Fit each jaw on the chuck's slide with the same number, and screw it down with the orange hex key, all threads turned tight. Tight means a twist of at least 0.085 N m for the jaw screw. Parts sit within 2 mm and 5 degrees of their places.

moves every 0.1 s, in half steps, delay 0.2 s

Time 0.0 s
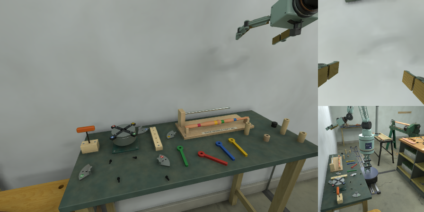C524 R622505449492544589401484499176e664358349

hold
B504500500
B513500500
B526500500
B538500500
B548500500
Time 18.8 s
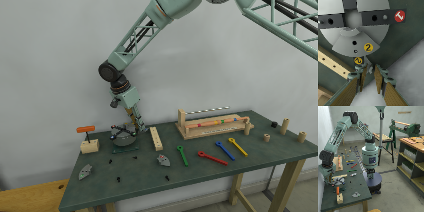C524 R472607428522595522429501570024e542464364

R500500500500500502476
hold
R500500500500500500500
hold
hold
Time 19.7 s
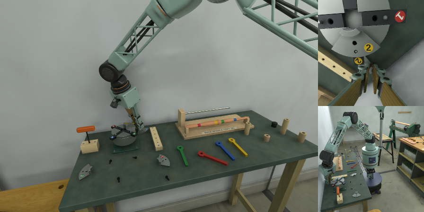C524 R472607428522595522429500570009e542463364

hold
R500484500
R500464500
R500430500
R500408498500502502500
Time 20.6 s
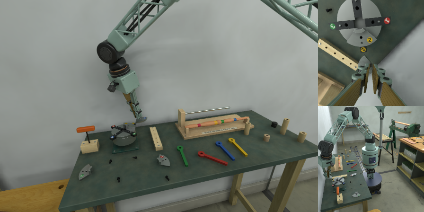C524 R471586427516596523433494574009e549453360

R480464446501554548500
R476474440491562543500
R472484441479568528500
R468492445471568511500
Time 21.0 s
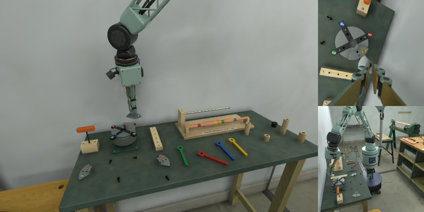C524 R468576416493596527470472591009e563434350

R467502451465564494500
R467510457466558482500
R470516465469550475500
R473520469471542471500
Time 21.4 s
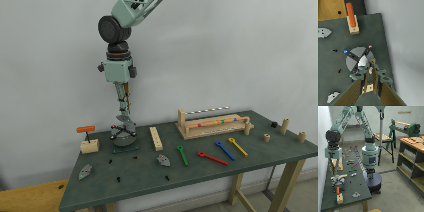C524 R461574405497599511519489598009e561436349

R477526474475536471500
R480532478479532470500
R486534483486524477500
R493534491491514487500
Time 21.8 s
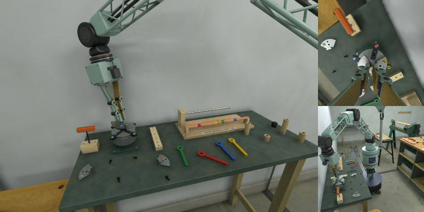C524 R456578399518598491547499588009e544457357

R499524494495506494500
hold
R500502500
hold
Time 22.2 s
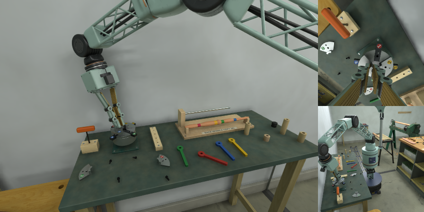C524 R454584397526595483556500583009e535471362

hold
R500502500
R500504500
R500510500
R500516500
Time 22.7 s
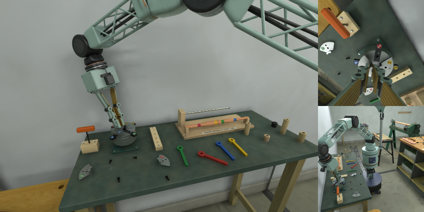C524 R454584397526595483555500583009e535472362

R500514500
R500510500
hold
hold
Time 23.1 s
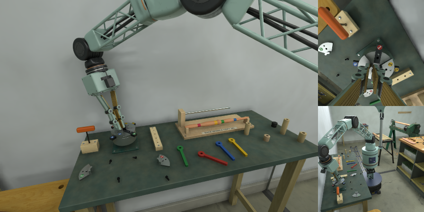C524 R454587397526595483555500583009e535473362

R500506500500500500510
R500506500500500500507
hold
hold
R500498500
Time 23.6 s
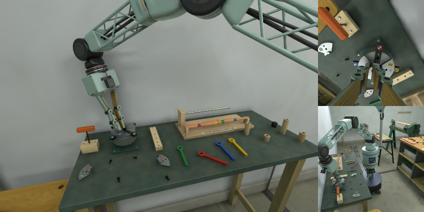C524 R454587397526595483555500583016e535473362

R500480498
R497466494503504506508
R492468479510514517500
R488478465517524524500
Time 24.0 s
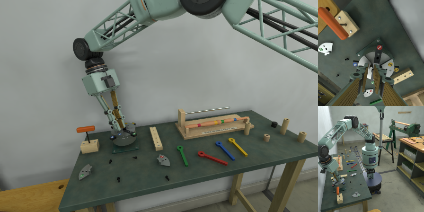C524 R454586397526595483555500583016e535472362

R483492454520532532500
R478504448518536538500
R473514436516544539500
R466524425514552537500
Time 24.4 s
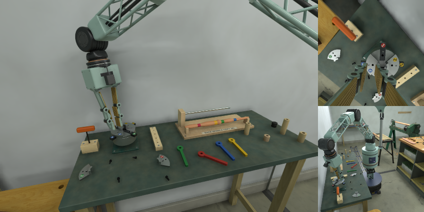C524 R452581391509599490568501573024e545454354

R459534418509558525500
R457540416499558510500
R451544421493556495500
R450548425490554481500
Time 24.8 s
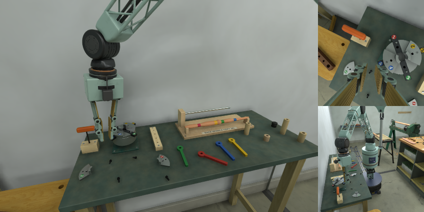C524 R445586376484599502589513544024e552441340

R457544438491544477500
R471536459494530481500
R488518479495516490500
R495508492
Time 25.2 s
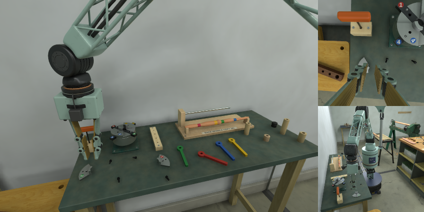C524 R435596360496600502600504507024e538453333

R500504500
hold
hold
hold
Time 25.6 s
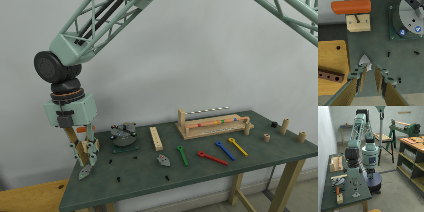C524 R433598357500600500600500499024e534459333

R500506500
R500514498
R498526498
R498532498
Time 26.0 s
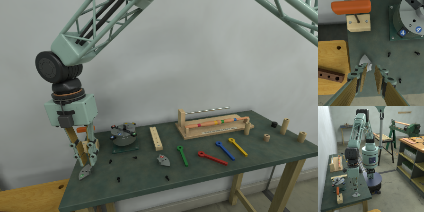C524 R433599358500600500600500500024e534458333

R498528498500498500500
R500518498
R500508498
hold
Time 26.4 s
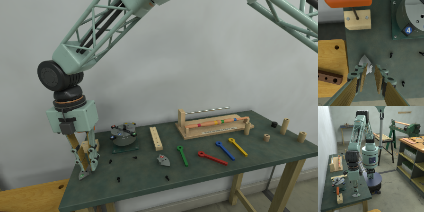C524 R432605357500600500600500500024e532461333

R500500500
R500500500500500500476
hold
hold
hold
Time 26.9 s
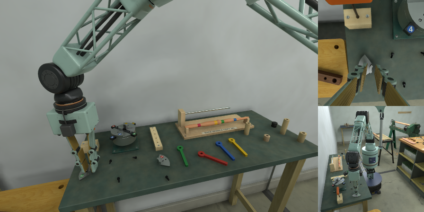C524 R432606357500600500600500501024e532462333

hold
hold
hold
hold
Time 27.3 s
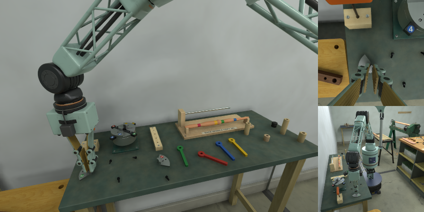C524 R432606357500600500600500500010e532462333

hold
hold
R500484500
R502466502500496502500
R509446513503478508500
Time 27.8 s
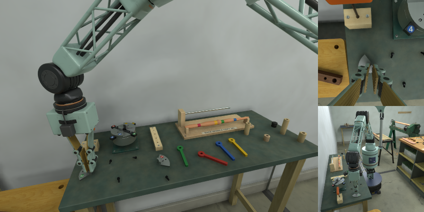C524 R432606357500600500600500501009e532462333

R521438524508458515500
R530440533512442521500
R534452537516432522500
R534464539520428520500
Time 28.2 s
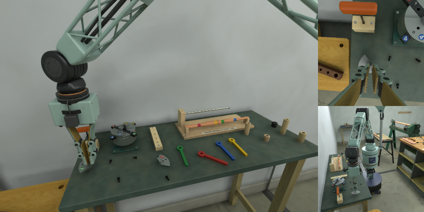C524 R434596359494600502598505517009e539453333

R534468539524428516500
R532470539525432509500
R530472539525434503500
R530474539524434499500
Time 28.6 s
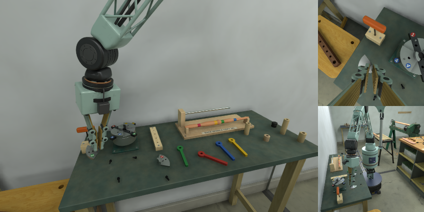C524 R442588367475596508574514565009e554437333

R530474537524434497500
R528476539523434493500
R526478539523434488500
R524478540520434484500
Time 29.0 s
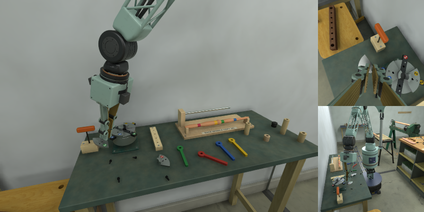C524 R448582376468594511533500594009e563430336

R524480540518434482500
R524480540514434480500
R524480540512434477500
R525482542509432473500
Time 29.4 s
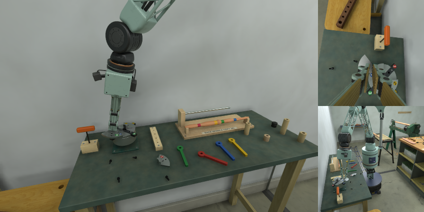C524 R454577384472596510483485597009e567428340

R523484542507430471500
R518498538503436475500
R515522529500450480500
R510538517501470488500
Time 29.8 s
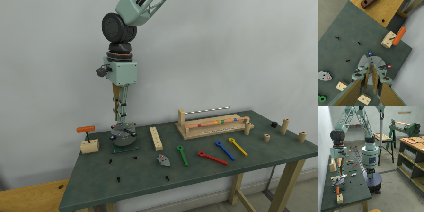C524 R459573393487599505435487575009e565432346

R505540508501488494500
R500526502
hold
hold
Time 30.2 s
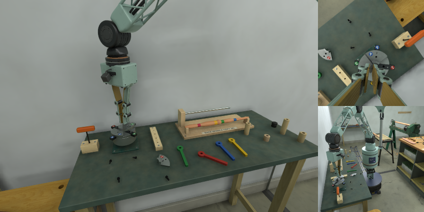C524 R462579397496600503417495556009e559438350

hold
hold
R502502500500498500500
R500504500
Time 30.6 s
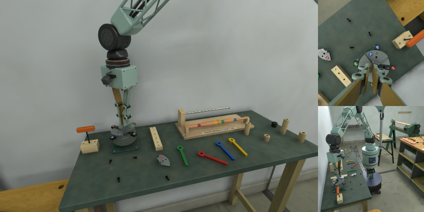C524 R462581397496600503417495556009e558439350

R500508500
R500512500
R500514500
R500512500
